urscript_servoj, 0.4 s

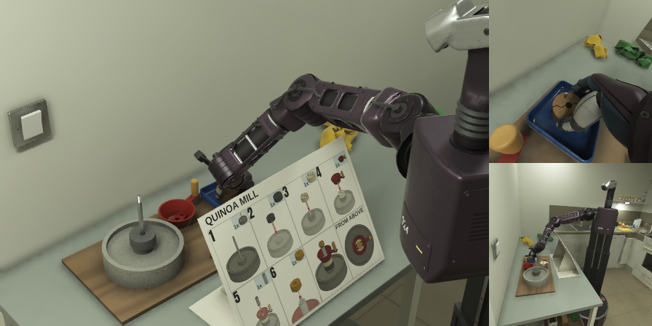R joints 50 69 -100 62 52 -64 173, 315 -633 38, 26 -35 -90, -80 -60 0, 51, tips 13 9 104, 17 72 105, 3 73 105, -10 67 102, -23 68 91. Torso joints 826. Base. Camera 577 884 1175, -16 -81 -57, -98 19 1
servoj([0.8718, 1.2084, -1.7501, 1.0899, 0.9102, -1.1157, 3.0216])
rq_move(95)
set_thumb([0.013, 0.009, 0.104])
set_index([0.017, 0.072, 0.105])
set_middle([0.003, 0.073, 0.105])
set_ring([-0.010, 0.067, 0.102])
set_little([-0.023, 0.068, 0.091])
set_torso([0.826])
set_base([0.000, 0.000, 0.0000])

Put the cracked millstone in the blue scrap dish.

servoj([0.8753, 1.2079, -1.7496, 1.0868, 0.9114, -1.1175, 3.0169])
rq_move(142)
set_thumb([0.013, 0.032, 0.100])
set_index([0.017, 0.059, 0.104])
set_middle([0.004, 0.065, 0.104])
set_ring([-0.009, 0.064, 0.101])
set_base([0.000, 0.000, -0.0002])
